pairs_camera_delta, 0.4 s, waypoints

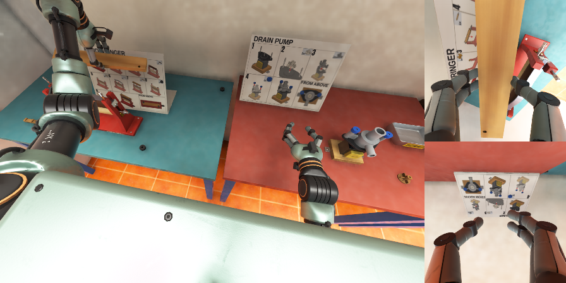R 319 -46 558, 17 -75 64, -98 -12 13, 42, tips 0 -30 146, 12 29 146, -12 29 147. L -440 -332 613, -19 25 95, 3 97 -25, 49, tips 0 33 145, 12 -33 146, -12 -33 147. Base. Camera 692, 0 -49 -87

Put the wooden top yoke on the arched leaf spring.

R: position x=+0 y=+0 z=+0 grip=+1 thumb thumb_x=+0 thumb_y=+0 thumb_z=+0 index index_x=+0 index_y=+0 index_z=+0 middle middle_x=+0 middle_y=+1 middle_z=+0 | L: position x=-145 y=+79 z=-19 rotation rx=-15.3 ry=+14.9 rz=+7.7 grip=-15 thumb thumb_x=+0 thumb_y=-40 thumb_z=-17 index index_x=+0 index_y=+32 index_z=-10 middle middle_x=+0 middle_y=+32 middle_z=-10 | base forward=+0 left=+0 turn_left=+0.0
